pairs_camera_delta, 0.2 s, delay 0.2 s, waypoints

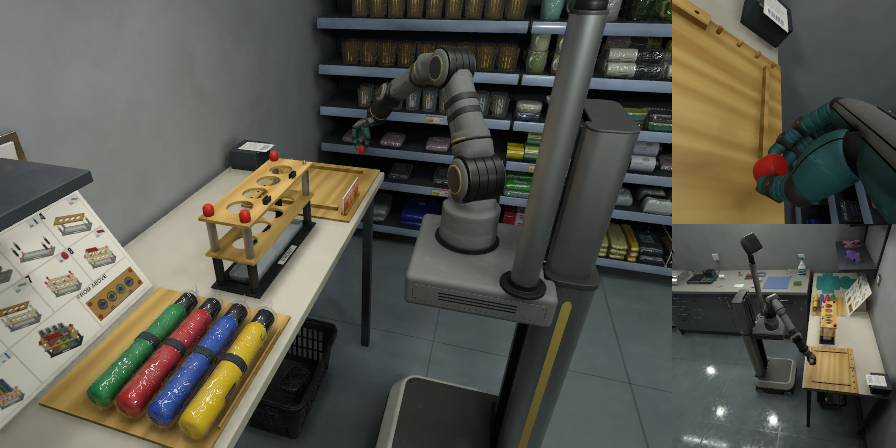R 84 -255 1490, 2 85 52, -67 -38 64, 17, tips 12 22 105, 18 52 106, 4 52 106. Base. Camera 1524, -2 -86 -51

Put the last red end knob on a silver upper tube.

position x=-59 y=+7 z=-123 rotation rx=-0.4 ry=+0.0 rz=-0.1 grip=-15 thumb thumb_x=+1 thumb_y=+12 thumb_z=-3 index index_x=-1 index_y=-8 index_z=-3 middle middle_x=+0 middle_y=-4 middle_z=-2 | base forward=+0 left=+0 turn_left=+0.0
